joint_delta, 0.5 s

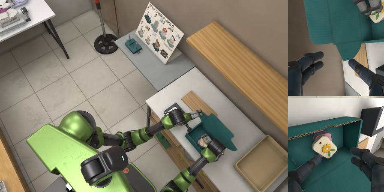R joints 3 15 102 -9 -103 -79, 614 -198 910, 37 48 -79, 10 83 55, 62, tips 0 -40 145, 12 39 147, -12 39 147. L joints -28 21 107 -6 -105 -2, 649 -54 1042, 82 -35 -45, -37 28 -89, 53, tips 0 36 145, 12 -34 147, -12 -34 147. Torso joints 617. Base. Camera 74 -147 2271, 32 31 -90, 70 -71 1

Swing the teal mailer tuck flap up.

R588467517738485782501t500500500i500500500m500500500 L383589391479531677501t500500500i500500500m500500500 B500500500
